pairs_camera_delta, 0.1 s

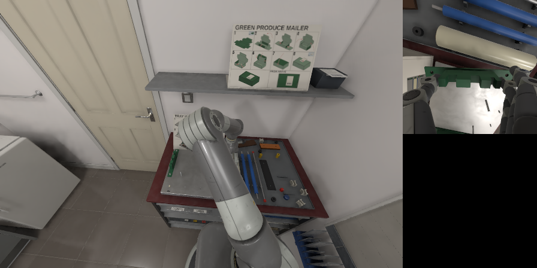R 176 160 922, 0 72 70, 15 69 -71, 125, tips 0 -75 176, 30 95 176, 0 73 180, -30 102 174. Base. Camera 891, 0 -72 -69

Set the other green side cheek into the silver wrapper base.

position x=-29 y=+8 z=+5 rotation rx=-0.2 ry=+5.8 rz=+5.6 grip=-15 thumb thumb_x=+0 thumb_y=+26 thumb_z=+2 index index_x=+0 index_y=+0 index_z=+0 middle middle_x=+0 middle_y=-39 middle_z=+0 ring ring_x=+0 ring_y=+6 ring_z=-4 | base forward=+0 left=+0 turn_left=+0.0
